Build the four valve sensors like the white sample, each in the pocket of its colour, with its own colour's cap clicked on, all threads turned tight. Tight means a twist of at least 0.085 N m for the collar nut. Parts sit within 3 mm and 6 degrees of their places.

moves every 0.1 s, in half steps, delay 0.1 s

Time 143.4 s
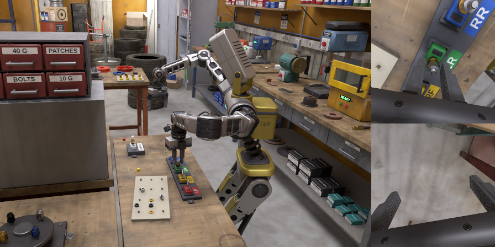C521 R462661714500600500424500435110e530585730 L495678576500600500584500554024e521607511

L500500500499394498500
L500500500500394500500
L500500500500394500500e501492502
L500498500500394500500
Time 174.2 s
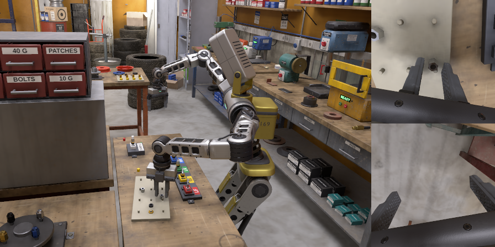C521 R462661714500600500424500435110e530585730 L480685520500600500598500482029e547619496

L500500500500500500471
hold
hold
hold
hold
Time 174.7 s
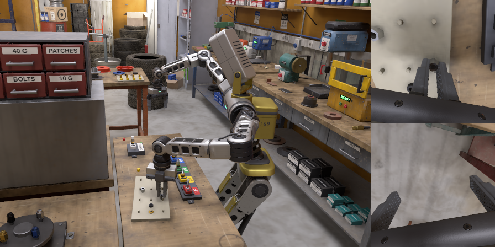C521 R462661714500600500424500435110e530585730 L480685520500600500598500482013e547619496

hold
L500474500
L502446504
L511438519500490500500
L521446534500480500500
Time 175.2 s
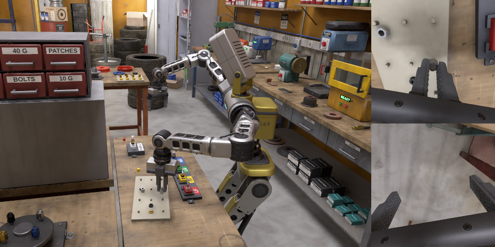C521 R462661714500600500424500435110e530585730 L480679520500600500598500482013e548618496

L530458550500472500500
L536468561500466500500
L537474564502464499500
L537476564502464499500
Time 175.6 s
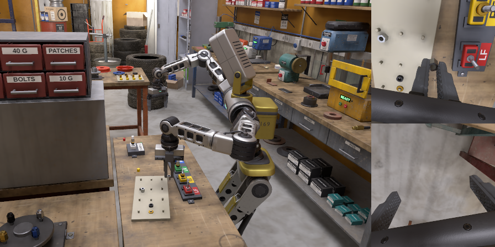C521 R462661714500600500424500435110e530585730 L488668533499600499600501506013e549617495

L539478563499464498500
L539480563499464498500e486478507
L536482561502466499500
L533486555502468499500
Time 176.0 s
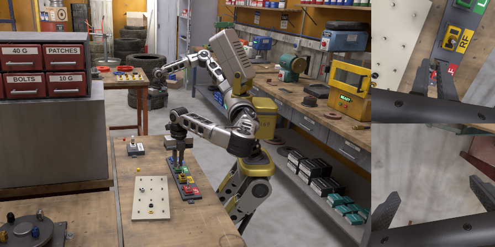C521 R462661714500600500424500435110e530585730 L495664545500600499596500529013e547615496

L523500540502476499500
L515510526500478500500
L506510513500452500500
L502504504500422500500
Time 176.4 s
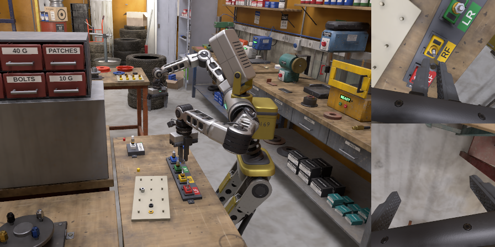C521 R462661714500600500424500435110e530585730 L501663554500600499588500548013e545612497

L500500500502408499500
L500500500500404500500
L500500500500404500500e501494502
L500500500500406500500
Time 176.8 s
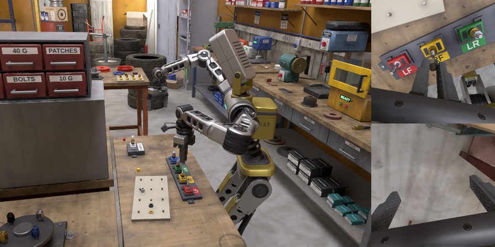C521 R462661714500600500424500435110e530585730 L501664555500600500531500595013e544612497

L500500500500406500500
L500500500500404500500
L500500500499404498500
L500500500499404498500e500494500
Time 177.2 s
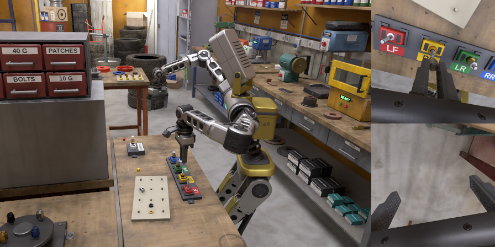C521 R462661714500600500424500435110e530585730 L501664555500600500460500592013e545612497

L500500500500406500500
L500500500500406500500
L500500500500404500500
L500500500500410500500e501494502
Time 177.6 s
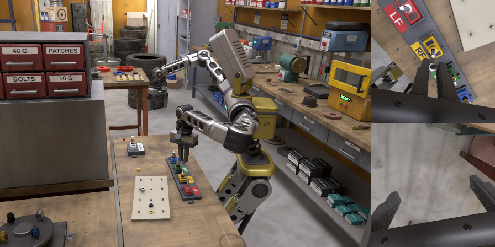C521 R462661714500600500424500435110e530585730 L501664555500600501409500542013e545612497

L500500500500446500500
L500500500500482500500
hold
hold
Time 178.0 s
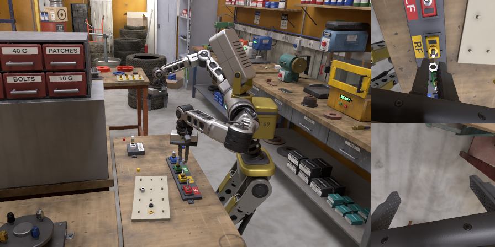C521 R462661714500600500424500435110e530585730 L501664555500600501400500510013e545611497

L499508498
L499516498
L499520498
L500520500
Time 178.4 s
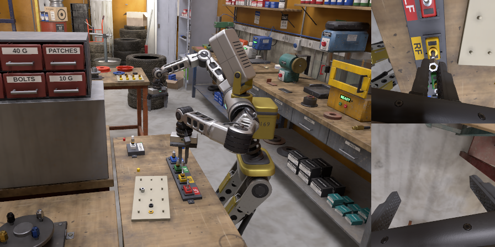C521 R462661714500600500424500435110e530585730 L501666555500600501401500510013e545612497

L500520500
L500520500
L500520500
L500522500
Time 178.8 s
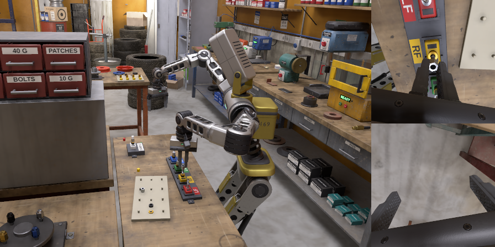C521 R462661714500600500424500435110e530585730 L501670554500600501401500510013e545613497

L500522500
L500520500
L500514500
hold
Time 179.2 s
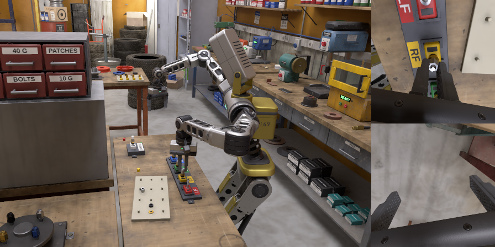C521 R462661714500600500424500435110e530585730 L501675554500600500401500510013e545614497

hold
L500502500500544500500
L500502500500590500500
L500502500500608500500e500496500
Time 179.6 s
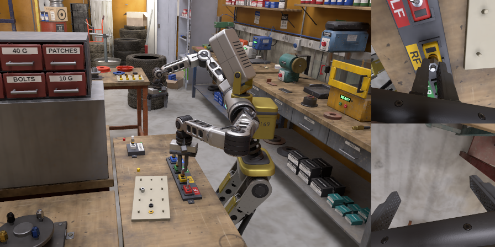C521 R462661714500600500424500435110e530585730 L501675554500600500405499533013e545614497

L500502500500608500500
L500502500500608500500
L500502500500610500500
L500502500500610500500
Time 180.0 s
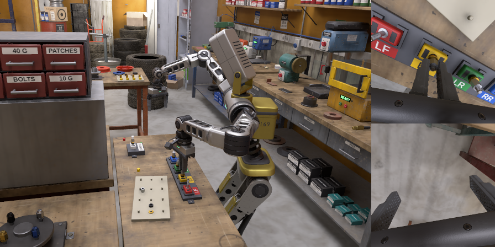C521 R462661714500600500424500435110e530585730 L501675554500600500450500587013e544614497

L500502500500608500500e500496500
L500502500500608500500
L500502500500608500500
L500502500500608500500
